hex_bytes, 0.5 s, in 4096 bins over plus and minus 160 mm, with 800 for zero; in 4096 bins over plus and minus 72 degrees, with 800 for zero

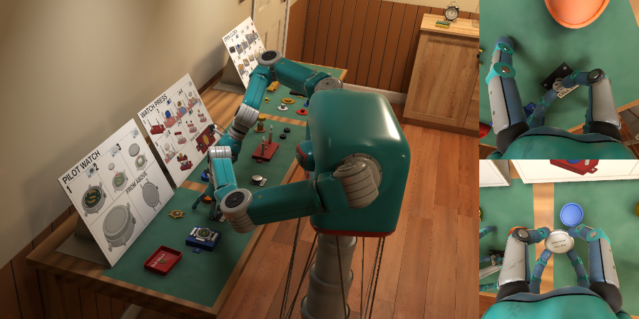R -17 1027 1744, -40 92 -1, 83 36 43, 41, tips 0 -27 123, 27 0 123, 0 27 123, -27 0 123. L -16 1093 1541, 0 100 0, 32 0 95, 15, tips 0 15 111, 82 0 119, 0 -14 111, -85 0 117. Base. Camera 1108, 3 50 87, 100 -5 0

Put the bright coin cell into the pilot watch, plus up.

800800800800800800CB78008008008008008008008008008008008007EE6FD5CC800800800FED800800800800800800800800800800800800800800800
